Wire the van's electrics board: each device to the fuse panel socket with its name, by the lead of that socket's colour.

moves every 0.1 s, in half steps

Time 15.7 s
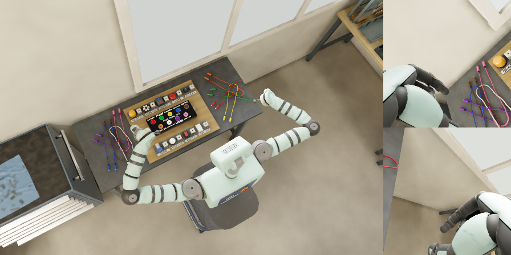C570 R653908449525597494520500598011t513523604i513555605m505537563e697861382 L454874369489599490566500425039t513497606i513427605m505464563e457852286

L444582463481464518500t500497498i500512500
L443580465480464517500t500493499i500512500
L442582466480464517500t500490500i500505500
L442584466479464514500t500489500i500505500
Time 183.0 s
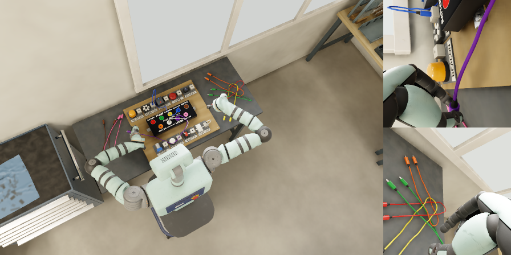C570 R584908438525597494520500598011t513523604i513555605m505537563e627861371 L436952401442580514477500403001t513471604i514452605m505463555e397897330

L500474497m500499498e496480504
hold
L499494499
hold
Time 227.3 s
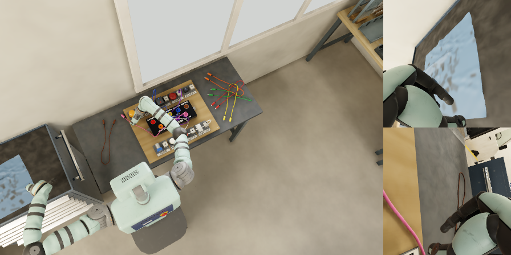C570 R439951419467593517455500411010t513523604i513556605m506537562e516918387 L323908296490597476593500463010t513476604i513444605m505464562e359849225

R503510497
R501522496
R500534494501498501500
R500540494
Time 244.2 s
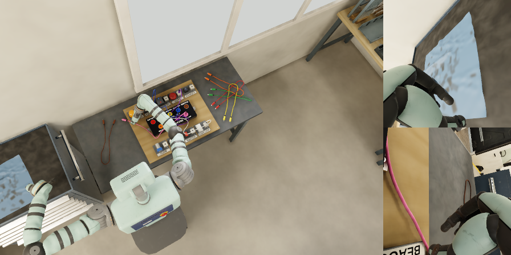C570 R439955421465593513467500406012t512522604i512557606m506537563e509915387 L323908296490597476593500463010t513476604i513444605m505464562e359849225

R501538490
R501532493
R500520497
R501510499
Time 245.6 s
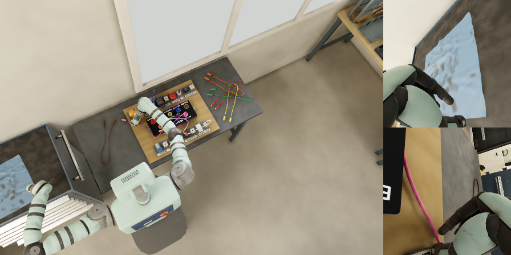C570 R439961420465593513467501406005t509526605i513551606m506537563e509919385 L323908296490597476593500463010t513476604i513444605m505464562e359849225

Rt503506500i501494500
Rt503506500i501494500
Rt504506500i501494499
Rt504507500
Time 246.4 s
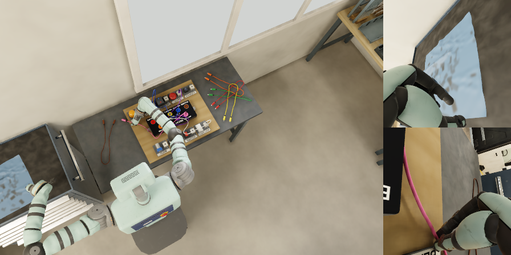C570 R439961420465593513467501406000t509532606i514544606m505537563e509919385 L323908296490597476593500463010t513476604i513444605m505464562e359849225

R500500497t504510497
R500492497t504514496i501490497m500500498
R500480497t505518494i502486495m500500497
R501468499t504516496i502488496
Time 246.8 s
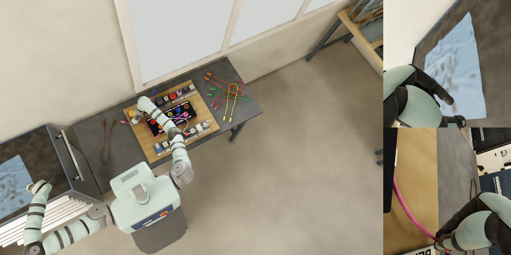C570 R438959420465593513467500406000t509533606i514543605m506537560e509918386 L323908296490597476593500464010t513476604i513444605m505464562e359849225

R504456498t504512497i501492498m500500497
R504448498
R504444498m500500497
R501440499
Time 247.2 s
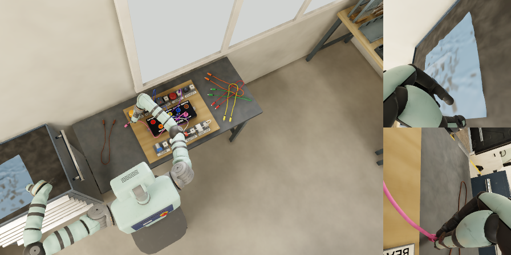C570 R438948420465593513467500406000t509535606i514544606m506537557e511914388 L323908296490597476593500463010t513476604i513444605m505464562e359849225

R501438499
R503438500
R501438499
R501442499
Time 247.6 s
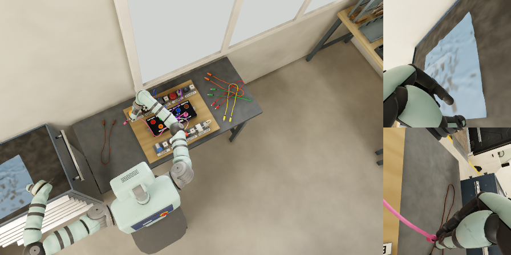C570 R438935420465593513467500406000t509535606i514544606m506537557e512908391 L323908296490597476593500463010t513476604i513444605m505464562e359849225

R503452500
R504468498
R503482500
R503494500
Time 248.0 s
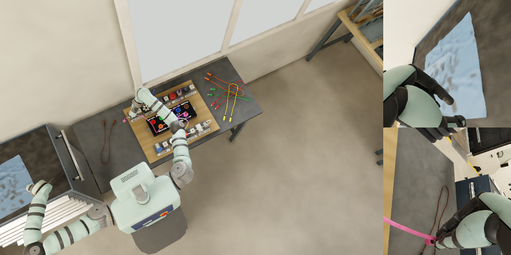C570 R438929420465593513467500406000t509535606i514544606m506537557e512904392 L323908296490597476593500463010t513476604i513444605m505464562e359849225

hold
hold
R495498485
R487498469
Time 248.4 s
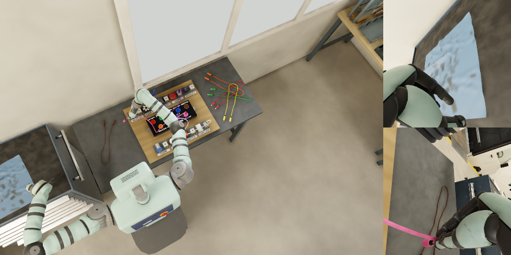C570 R438929419465593513467500406000t509535606i514544606m506537557e512905392 L323908296490597476593500463010t513476604i513444605m505464562e359849225

R479496454
R472496439
R467498432
R467498429
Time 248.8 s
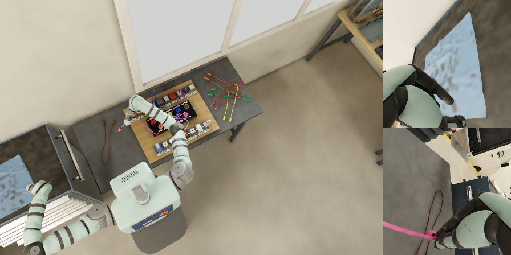C570 R430929405465593513467501406000t509535606i514544606m506537557e512909391 L323908296490597476593500464010t513476604i513444605m505464562e359849225

R467500429
R467504429t504512497i502490497m500500499
R468510431t504511497i502492497e478528483
R476520437i501492497
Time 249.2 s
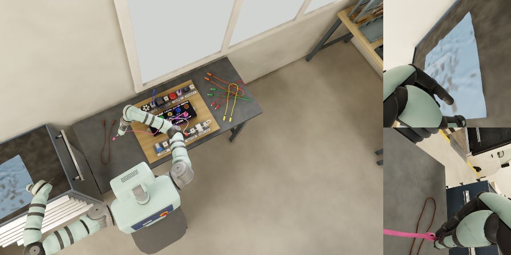C570 R423931391465593513467501406000t510534606i515544606m505537556e508913388 L323908296490597476593500463010t513476604i513444605m505464562e359849225

R494540462
R514560488
R527568506
R533568514
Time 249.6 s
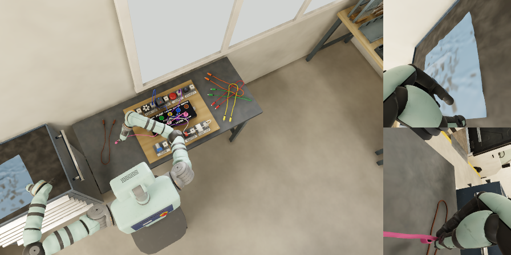C570 R425945388465593512467500406000t509535606i514545606m506537556e511922384 L323908296490597476593500463010t513476604i513444605m505464562e359849225

R533562517
R532556515
R526546513
R520534510
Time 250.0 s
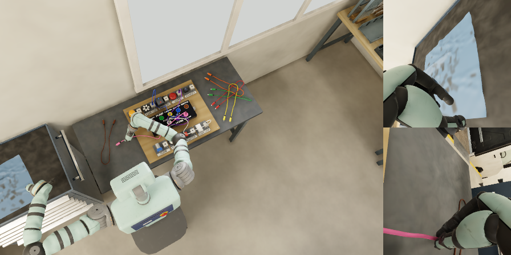C570 R431957391465593512467500406000t509535606i514545606m506537556e516928380 L323908296490597476593500463010t513476604i513444605m505464562e359849225

R517526508
R516522506
R514516505
R510510504
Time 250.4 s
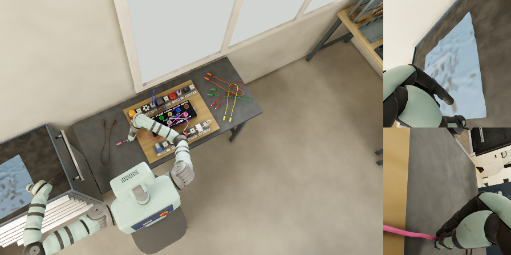C570 R434962392465593512467500406000t509535605i514545606m506537556e518930378 L323908296490597476593500463010t513476604i513444605m505464562e359849225

hold
hold
hold
Rt504508498i501493498m500500501
Rt503500499i500500499m500500502
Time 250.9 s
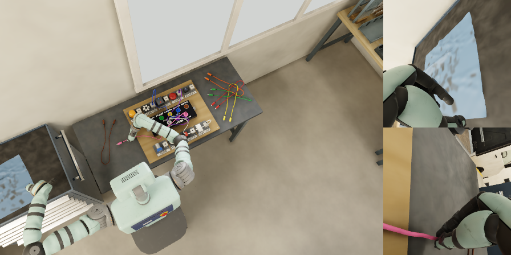C570 R434962393465593512467500406000t509535606i514544606m506537556e518930378 L323908296490597476593500463010t513476604i513444605m505464562e359849225

Rt503492500i499508500
Rt504489499i499512500m500500505
Rt504489499i499513499
Rt501493499i499507499m500500502
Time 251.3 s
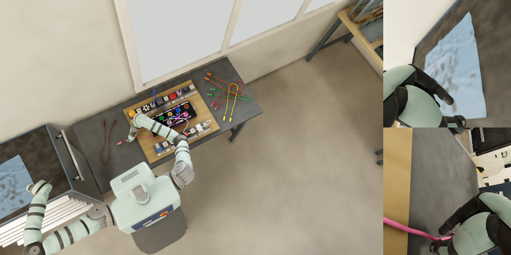C570 R434962393465593512467500406007t513525605i513553605m506537561e518930378 L323908296490597476593500463010t513476604i513444605m505464562e359849225

Rt500498500m500500502
hold
hold
hold
R503492500
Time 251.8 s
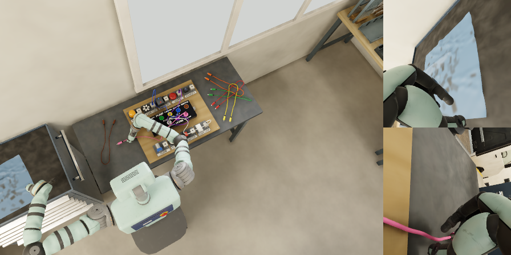C570 R434962393465593512467500406011t513523605i512556605m506537562e518930378 L323908296490597476593500463010t513476604i513444605m505464562e359849225

R504484498e496500502
R504470498
R501454499
R501442499
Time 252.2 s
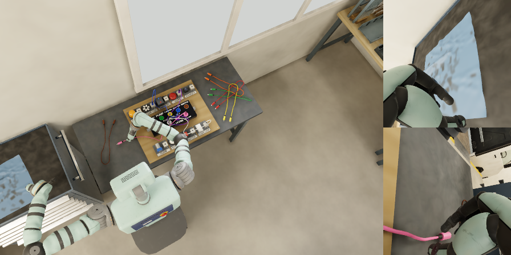C570 R434956393465593513467500406011t513523605i512556605m506537562e519928380 L323908296490597476593500463010t513476604i513444605m505464562e359849225

R503440500
R503442500
R501446499
R501456499
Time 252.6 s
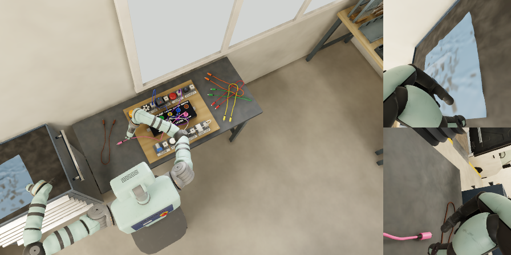C570 R434943392465593513467500406011t513523605i512556605m506537562e519922384 L323908296490597476593500463010t513476604i513444605m505464562e359849225

R503470500
R503482500
hold
hold
hold
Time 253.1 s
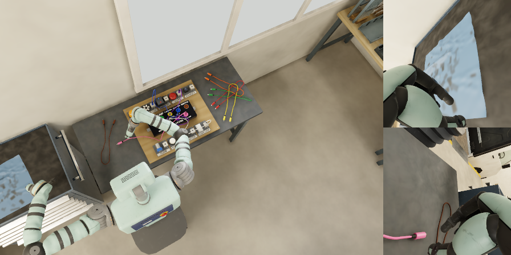C570 R434940393465593513467500406011t513523605i512556605m506537562e519920386 L323908296490597476593500463010t513476604i513444605m505464562e359849225

R497494494502492504500
R490490491502482510500
R480492487504470514500
R471500484502460518500
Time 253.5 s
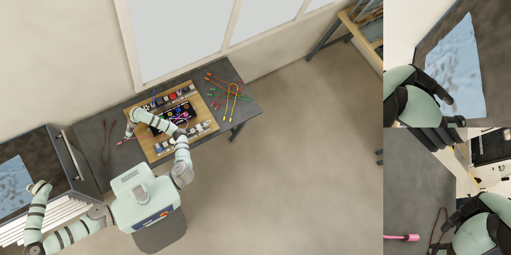C570 R431939391458590509480500402011t513523605i512556605m506537562e515920386 L323908296490597476593500464010t513476604i513444605m505464562e359849225

R467516483501454523500
R471532484500452524500
R478540488500452524500
R483542492497454524500
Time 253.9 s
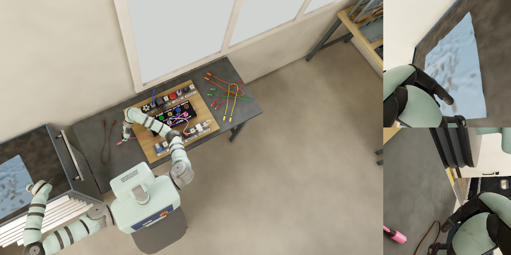C570 R423945387442581490517499401011t513523605i512556605m506537562e505922383 L323908296490597476593500463010t513476604i513444605m505464562e359849225

R485540492495458520500
R488536495495464517500
R493526496496474513500
R497514497498482509500
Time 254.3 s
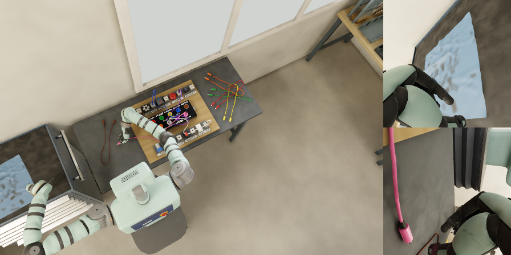C570 R420953386437572470543499410011t513523605i512556605m506537562e496921380 L323908296490597476593500463010t513476604i513444605m505464562e359849225

R500504500
R501498499
hold
hold
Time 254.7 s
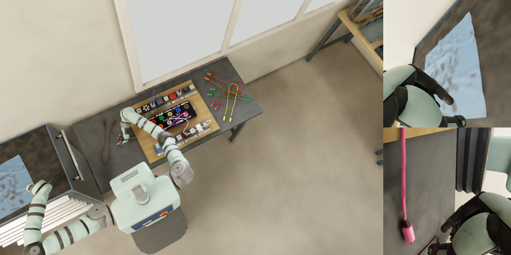C570 R420954385437571467547500411011t513523605i512556605m506537562e494921380 L323908296490597476593500463010t513476604i513444605m505464562e359849225

R504508501
R503518503499500501500
R503528503499500504500
R504536501
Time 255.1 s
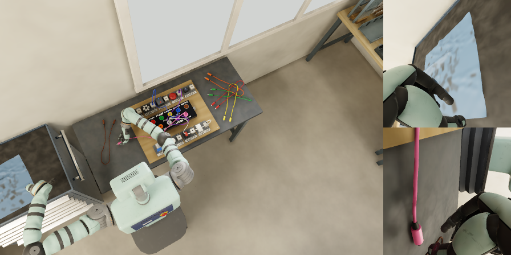C570 R420958386437570466546499411011t513523605i512556605m506537562e493922378 L323908296490597476593500463010t513476604i513444605m505464562e359849225

R503530500
R503520500
R503510500
R504504498
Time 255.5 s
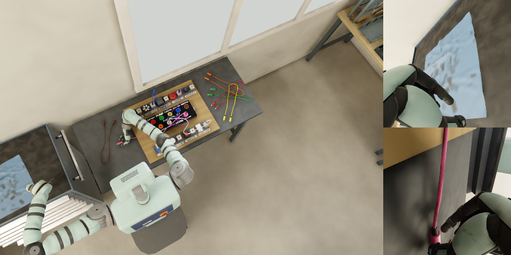C570 R420964386436569466546500411011t513523605i512556605m506537562e491923377 L323908296490597476593500463010t513476604i513444605m505464562e359849225

R503502497
R504502496
R504502496
R504502498
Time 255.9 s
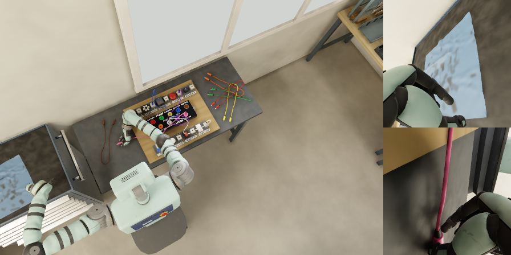C570 R420965386436569467546500411011t512523605i512556605m506537562e492924376 L323908296490597476593500463010t513476604i513444605m505464562e359849225

hold
R503500497
Ri500500501
hold
Rt501505500i500499501
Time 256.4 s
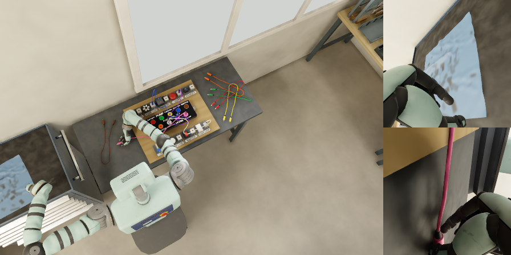C570 R420966386436569467546500411010t512523605i512555605m506537562e492924376 L323908296490597476593500463010t513476604i513444605m505464562e359849225

Rt501507499i500495500
R501500499t501507500i501494500
Rt501506500i501493500
Rt500505500i501492499
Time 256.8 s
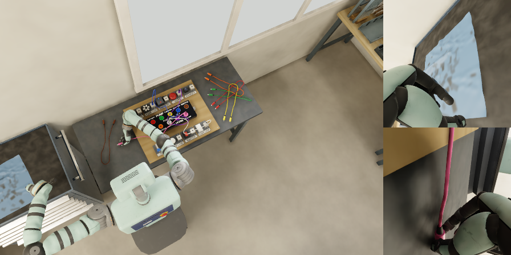C570 R420965386436569466546500411003t512529605i513553607m506537563e492924376 L323908296490597476593500463010t513476604i513444605m505464562e359849225

Rt500501499
Rt501509497i502487496m500500499
Rt502517493i504479492m500500497
Rt503523490i505474488
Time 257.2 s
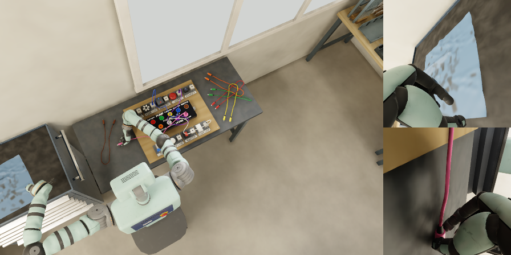C570 R420965385436569466546500411000t512532604i515552607m506537561e491924376 L323908296490597476593500463010t513476604i513444605m505464562e359849225

R503496500m500500497
R504488501i503474488m500500497
R501472501t503518492i503477490
R503460500t503512496i503484494m500500497
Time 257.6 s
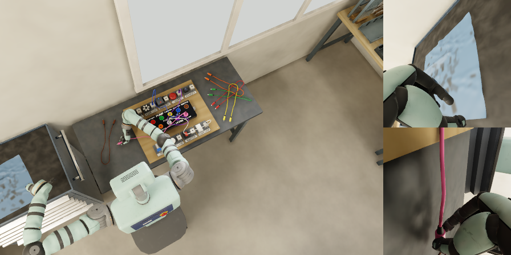C570 R420962386436570467546500411000t512531604i514551606m506537557e493923377 L323908296490597476593500463010t513476604i513444605m505464562e359849225

R504448498t503510497i502487495
R503444497m500500498
R503452497m500500498
R503466500t502512496i501488496m500500498
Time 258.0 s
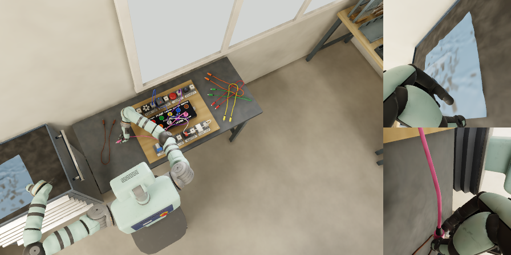C570 R420951385436570467546500411001t513530605i514550606m506537555e495921380 L323908296490597476593500463010t513476604i513444605m505464562e359849225

R503482500m500500498
R503492500m500501498
R503496500499500501500i501488496
hold
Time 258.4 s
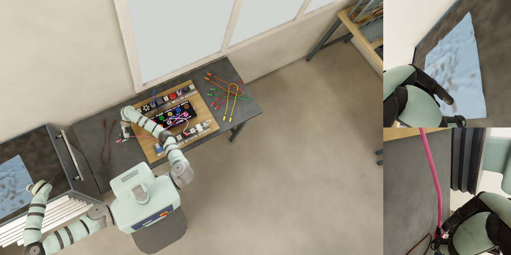C570 R420950386436569466546500411002t513530605i514550606m506538553e495920381 L323908296490597476593500463010t513476604i513444605m505464562e359849225

hold
hold
hold
hold
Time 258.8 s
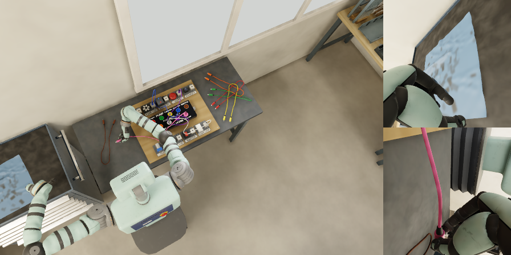C570 R420950386436569466546500411002t513530605i513550606m506538552e495920381 L323908296490597476593500463010t513476604i513444605m505464562e359849225

hold
hold
hold
R503480497501510496500
R504460496504522490500
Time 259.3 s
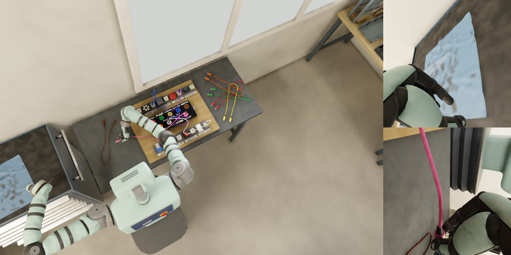C570 R420949386436570469543500410002t513530605i513550606m506538552e497920381 L323908296490597476593500463010t513476604i513444605m505464562e359849225

R508446494506534484500e533506508
R515438495508546480500t502514495i502487495
R528440496506552476500t502516494i502485494
R540446498502554474500t503518493i503482493
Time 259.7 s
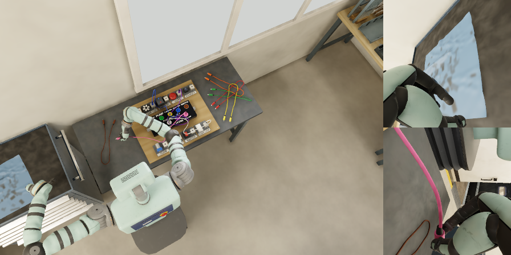C570 R423937386442581494512501401001t513530605i513550606m506538552e507920384 L323908296490597476593500463010t513476604i513444605m505464562e359849225

R548458501497554473500t503520492i504481492
R557468503494554473500t503522491i504479491
R561478504493554475500t503524489i504477489
R561488504490554475500
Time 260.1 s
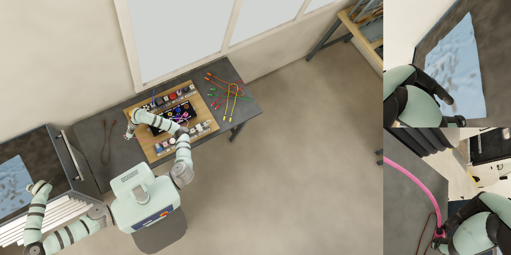C570 R436930387461591513470500405001t513531604i513550606m506538552e522916388 L323908296490597476593500463010t513476604i513444605m505464562e359849225

R563492505487554475500e562484503
R563494505486554477500t503523490i503476489
R563496508483554480500
R563498508481554480500
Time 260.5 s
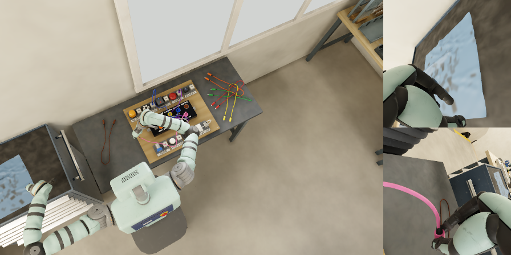C570 R450929388483598515433500426000t513531604i514550606m506538552e537912388 L323908296490597476593500463010t513476604i513444605m505464562e359849225

R564498510479554481500
R564498510477554484500
R564496510477554487500
R567496510475554488500e568478473
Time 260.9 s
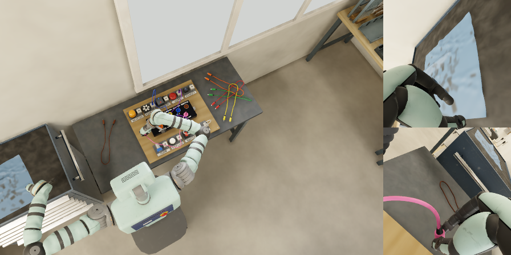C570 R464929390499600501408500460000t513531604i513550606m506538552e553905384 L323908296490597476593500463010t513476604i513444605m505464562e359849225

R567498510474552493500
R566500511474552496500t504520491i504479491
R567500510473554497500t503513495i502486495
R568498511473554500500t503511496i502488496
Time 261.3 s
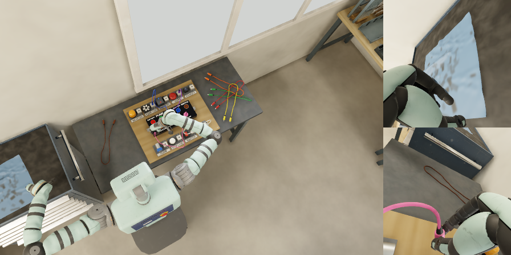C570 R479930392499598480400499501001t513531604i513550606m506538552e569899375 L323908296490597476593500463010t513476604i513444605m505464562e359849225

R568498511473554503500
R570500509473554506500t502513496i502487496e566460436
R571500508475554507500t501516495i502485495e562470429
R570500507475554510500t501518493i503482493
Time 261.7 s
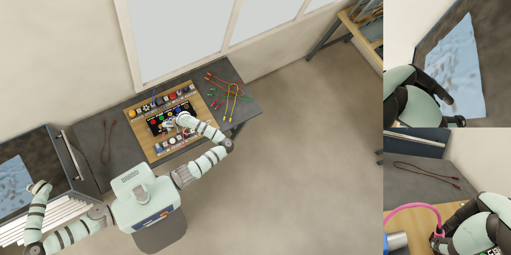C570 R494929394483592465409499542001t514530605i513550606m506538552e584891360 L323908296490597476593500463010t513476604i513444605m505464562e359849225

R571504505477554514500t502520492i504480492
R572508504478554515500t502521491i504478490
R572514504481554518500t502523490i505476489
R570522504484552518500
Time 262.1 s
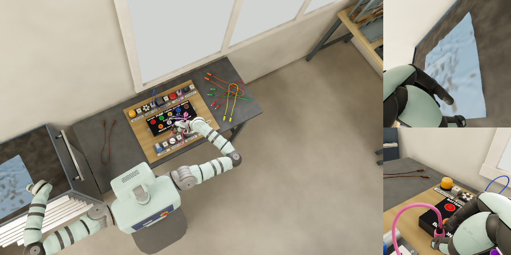C570 R508931395456582463435499576001t514531605i513550606m506538552e594894341 L323908296490597476593500463010t513476604i513444605m505464562e359849225

R558532501487542515500t502523489
R541540499492530512500
R521536500496518507500t502520491i504479491
R506524500t501513495i503485495
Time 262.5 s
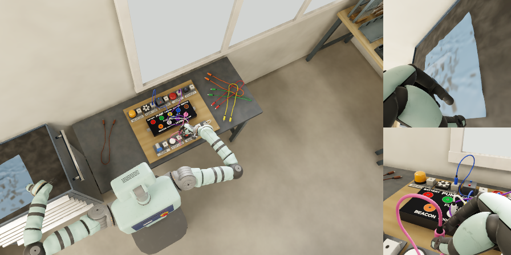C570 R517938396440574470455499589000t514531604i513550606m506538552e595902328 L323908296490597476593500463010t513476604i513444605m505464562e359849225

Rt500511496i502488496
R500500497500500500500
hold
hold
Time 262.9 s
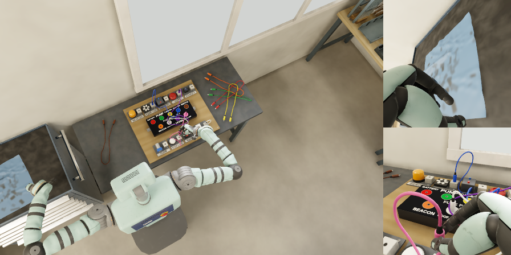C570 R517940396440574470456500590001t513530604i513551606m506538552e595903327 L323908296490597476593500463010t513476604i513444605m505464562e359849225

hold
hold
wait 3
R491500498
R483504495501500501500
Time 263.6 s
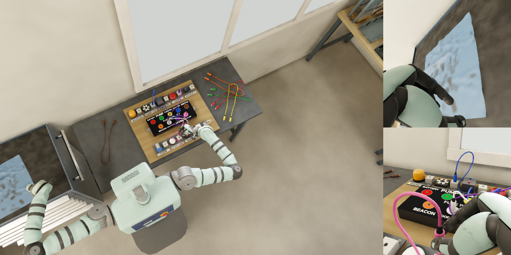C570 R516940396440574470455500590001t513530604i513550606m506538552e595903328 L323908296490597476593500463010t513476604i513444605m505464562e359849225

R480512495
R480520498500500503500
R486526498502500504500
R493528499
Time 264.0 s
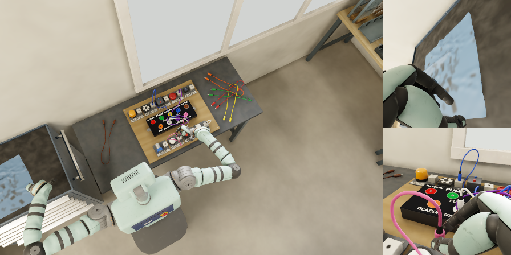C570 R512945395438573471455498589001t513530604i513550606m506538552e594907329 L323908296490597476593500463010t513476604i513444605m505464562e359849225

R497524497
R503518497
R508508500
R513500501
